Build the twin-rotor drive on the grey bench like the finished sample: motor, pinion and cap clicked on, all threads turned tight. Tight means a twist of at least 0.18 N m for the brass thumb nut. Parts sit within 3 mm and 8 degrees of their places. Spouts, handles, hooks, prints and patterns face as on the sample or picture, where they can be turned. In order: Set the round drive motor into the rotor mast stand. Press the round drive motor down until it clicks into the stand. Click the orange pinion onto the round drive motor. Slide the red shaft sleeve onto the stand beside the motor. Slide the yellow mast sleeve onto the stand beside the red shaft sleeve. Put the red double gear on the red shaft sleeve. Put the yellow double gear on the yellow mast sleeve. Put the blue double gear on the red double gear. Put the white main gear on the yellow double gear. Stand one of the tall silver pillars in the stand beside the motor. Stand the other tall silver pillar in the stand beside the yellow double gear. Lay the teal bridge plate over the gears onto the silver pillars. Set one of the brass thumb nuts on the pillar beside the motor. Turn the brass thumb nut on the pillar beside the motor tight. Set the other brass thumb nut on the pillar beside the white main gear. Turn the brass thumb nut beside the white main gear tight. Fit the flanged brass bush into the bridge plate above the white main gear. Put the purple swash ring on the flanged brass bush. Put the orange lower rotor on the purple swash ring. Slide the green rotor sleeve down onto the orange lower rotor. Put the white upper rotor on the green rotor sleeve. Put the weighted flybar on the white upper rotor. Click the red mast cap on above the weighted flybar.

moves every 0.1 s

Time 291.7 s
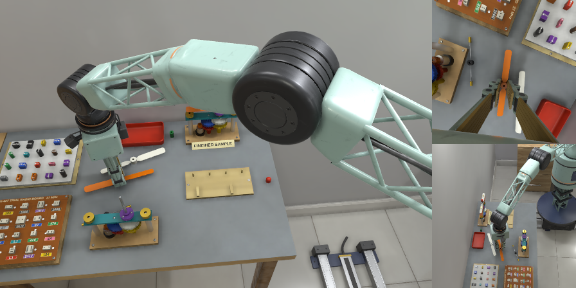C551 R425711390500600500466500594018e521579340

R501485500
R503472495500501500500
R505464489500503500500
R508457480500505499500
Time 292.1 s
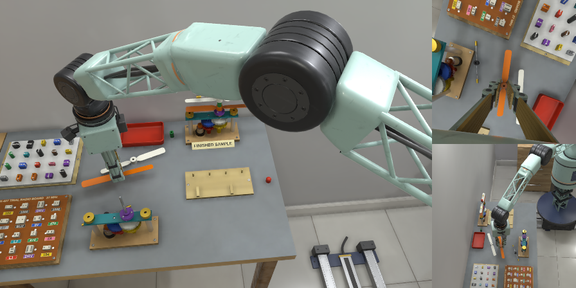C551 R427700388499600501468499595018e524568338

R510456473499505499500
R513458467499505498500
R514459465499506498500
R514460465499506498500
